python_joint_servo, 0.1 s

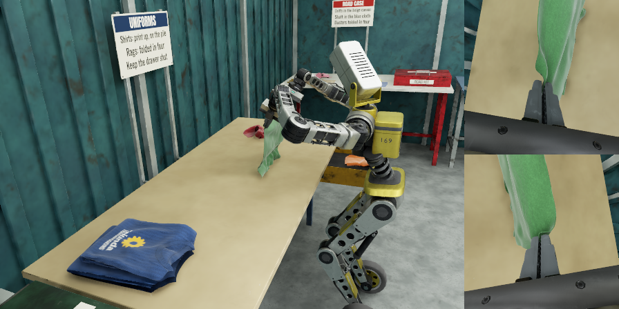R joints 93 50 -61 113 89 -87 -32, 460 -141 1091, 45 35 -83, 88 1 48, 2. L joints 114 51 -86 114 97 -74 -28, 459 124 1090, 45 -34 -83, -88 0 -48, 2. Torso joints 349. Base. Camera -102 1711 1620, 40 -84 -37, -91 -41 -5
right.servo_j([1.628, 0.873, -1.063, 1.975, 1.560, -1.523, -0.553])
right.gripper.move(0.002)
left.servo_j([1.987, 0.888, -1.505, 1.984, 1.685, -1.287, -0.496])
left.gripper.move(0.002)
torso.move(0.349)
base.move(0.000, 0.000, 0.000)

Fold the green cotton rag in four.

right.servo_j([1.606, 0.890, -1.062, 2.005, 1.605, -1.541, -0.534])
right.gripper.move(0.001)
left.servo_j([1.969, 0.905, -1.504, 2.020, 1.722, -1.302, -0.470])
